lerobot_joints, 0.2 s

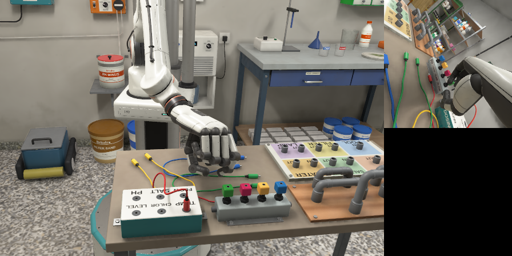R joints -17 23 120 -45 -37 21, 648 294 74, 46 14 -88, 39 86 34, 10, tips 24 44 155, 25 89 157, 9 62 105, -14 57 93, -30 55 85. Torso joints 527. Base. Camera 1348 288 547, -90 -7 -43, -9 100 3
{"j1.pos": -16.8, "j2.pos": 22.8, "j3.pos": 119.9, "j4.pos": -45.2, "j5.pos": -36.8, "j6.pos": 21.2, "grip.pos": 7, "thumb_x.pos": 24.3, "thumb_y.pos": 44.0, "thumb_z.pos": 154.6, "index_x.pos": 24.7, "index_y.pos": 88.9, "index_z.pos": 156.9, "middle_x.pos": 9.1, "middle_y.pos": 62.1, "middle_z.pos": 105.4, "ring_x.pos": -13.8, "ring_y.pos": 57.3, "ring_z.pos": 93.2, "little_x.pos": -30.3, "little_y.pos": 55.4, "little_z.pos": 84.8, "t1.pos": 526.6, "forward.pos": 0.0, "left.pos": 0.0, "turn_left.pos": 0.0}

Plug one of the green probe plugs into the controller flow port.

{"j1.pos": -18.4, "j2.pos": 22.3, "j3.pos": 118.7, "j4.pos": -51.5, "j5.pos": -32.1, "j6.pos": 34.3, "grip.pos": 7, "thumb_x.pos": 24.4, "thumb_y.pos": 43.9, "thumb_z.pos": 154.5, "index_x.pos": 24.2, "index_y.pos": 88.9, "index_z.pos": 156.8, "middle_x.pos": 9.0, "middle_y.pos": 61.9, "middle_z.pos": 105.2, "ring_x.pos": -13.8, "ring_y.pos": 57.3, "ring_z.pos": 93.2, "little_x.pos": -30.0, "little_y.pos": 55.4, "little_z.pos": 84.8, "t1.pos": 526.6, "forward.pos": 0.0, "left.pos": 0.0, "turn_left.pos": 0.0}
